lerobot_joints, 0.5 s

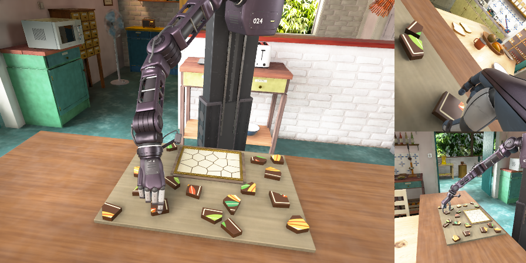R joints 22 50 -34 45 81 -25 -22, 470 -488 41, 0 0 -100, 99 -15 0, 31, tips 13 9 105, 13 69 105, 5 37 62, -8 34 56, -18 33 50. Torso joints 895. Base. Camera 926 -572 497, -81 33 -48, 35 93 4
{"j1.pos": 21.9, "j2.pos": 49.6, "j3.pos": -34.3, "j4.pos": 44.8, "j5.pos": 81.0, "j6.pos": -24.7, "j7.pos": -22.1, "grip.pos": 39, "thumb_x.pos": 12.8, "thumb_y.pos": 9.0, "thumb_z.pos": 104.6, "index_x.pos": 13.1, "index_y.pos": 69.4, "index_z.pos": 105.4, "middle_x.pos": 5.3, "middle_y.pos": 36.7, "middle_z.pos": 62.3, "ring_x.pos": -8.4, "ring_y.pos": 33.7, "ring_z.pos": 56.0, "little_x.pos": -18.2, "little_y.pos": 32.8, "little_z.pos": 50.4, "t1.pos": 895.2, "forward.pos": 0.0, "left.pos": 0.0, "turn_left.pos": 0.0}

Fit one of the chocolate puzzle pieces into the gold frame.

{"j1.pos": 23.3, "j2.pos": 46.3, "j3.pos": -32.5, "j4.pos": 38.4, "j5.pos": 84.7, "j6.pos": -24.3, "j7.pos": -29.9, "grip.pos": 26, "thumb_x.pos": 12.8, "thumb_y.pos": 16.6, "thumb_z.pos": 104.6, "index_x.pos": 13.1, "index_y.pos": 61.1, "index_z.pos": 105.4, "middle_x.pos": 5.3, "middle_y.pos": 36.9, "middle_z.pos": 61.8, "ring_x.pos": -8.3, "ring_y.pos": 34.1, "ring_z.pos": 55.4, "little_x.pos": -18.1, "little_y.pos": 32.8, "little_z.pos": 50.5, "t1.pos": 895.2, "forward.pos": 0.0, "left.pos": 0.0, "turn_left.pos": 0.0}
